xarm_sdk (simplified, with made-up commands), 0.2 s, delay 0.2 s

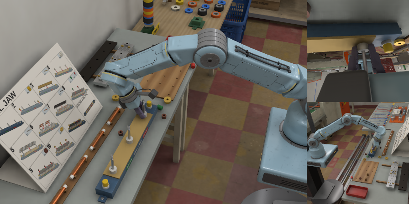R 618 150 52, -43 -11 -90, 26 -97 0, 22. Base. Camera 238 1097 1003, 25 -71 -66, -94 -33 0
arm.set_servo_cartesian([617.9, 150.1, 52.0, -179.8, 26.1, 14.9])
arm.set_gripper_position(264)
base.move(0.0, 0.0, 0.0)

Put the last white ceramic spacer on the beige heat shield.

arm.set_servo_cartesian([617.9, 150.1, 50.1, -179.8, 26.1, 14.9])
arm.set_gripper_position(383)
